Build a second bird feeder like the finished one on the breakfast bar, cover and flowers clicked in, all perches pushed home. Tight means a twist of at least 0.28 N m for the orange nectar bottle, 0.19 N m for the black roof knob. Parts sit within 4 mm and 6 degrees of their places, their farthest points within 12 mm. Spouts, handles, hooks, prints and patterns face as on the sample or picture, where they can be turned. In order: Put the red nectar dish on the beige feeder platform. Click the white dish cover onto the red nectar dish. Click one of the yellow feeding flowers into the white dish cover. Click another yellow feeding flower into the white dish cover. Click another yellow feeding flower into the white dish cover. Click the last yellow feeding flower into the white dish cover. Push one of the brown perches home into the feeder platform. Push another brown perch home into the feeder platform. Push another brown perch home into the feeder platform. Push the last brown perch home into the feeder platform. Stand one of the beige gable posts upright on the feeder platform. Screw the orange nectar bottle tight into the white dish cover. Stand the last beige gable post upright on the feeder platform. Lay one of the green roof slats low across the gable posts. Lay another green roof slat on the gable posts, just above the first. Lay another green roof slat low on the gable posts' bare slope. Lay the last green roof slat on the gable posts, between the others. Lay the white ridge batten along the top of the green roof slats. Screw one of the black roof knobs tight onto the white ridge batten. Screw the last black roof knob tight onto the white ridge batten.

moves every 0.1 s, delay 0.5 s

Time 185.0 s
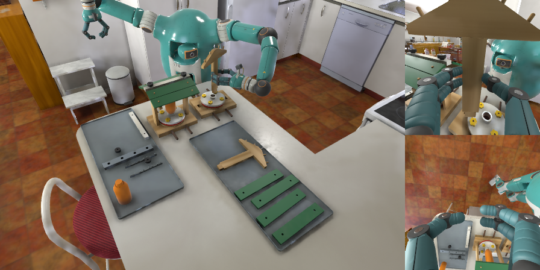C544 R366641571500600500574500567024t500479629i512520630m488520631e347614635 L520658514416502555555501584031t500524645i512476646m488476646e581632551

B518460552
B518460552
L500500499 B518460551
B518460552
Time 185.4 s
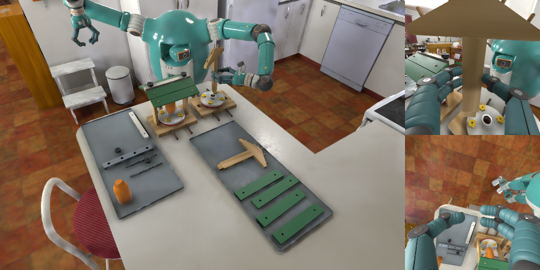C544 R360641550500600500564500577024t500479629i512520630m488520631e332614611 L520658517409502542542501591031t500524645i512476646m488476646e575632561

B518460553
B518460553
B518461551
B518461551
